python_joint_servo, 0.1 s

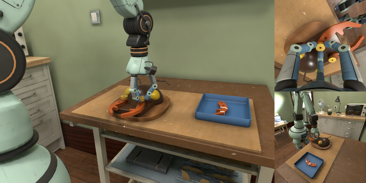R joints 13 17 121 4 33 -134, 375 -93 82, 0 0 -100, -46 89 0, 24, tips 0 -20 147, 18 10 147, -16 10 147. Torso joints 241. Base. Camera -186 -430 331, 80 50 -33, 52 -85 -5
arm.servo_j([0.234, 0.299, 2.110, 0.071, 0.578, -2.342])
arm.gripper.move(0.024)
arm.move_thumb(0.000, -0.020, 0.147)
arm.move_index(0.018, 0.010, 0.147)
arm.move_middle(-0.016, 0.010, 0.147)
torso.move(0.241)
base.move(0.000, 0.000, 0.000)

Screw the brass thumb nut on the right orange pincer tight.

arm.servo_j([0.234, 0.298, 2.110, 0.074, 0.577, -2.005])
arm.gripper.move(0.006)
arm.move_thumb(0.000, -0.003, 0.139)
arm.move_index(-0.004, -0.001, 0.135)
arm.move_middle(0.004, -0.003, 0.134)
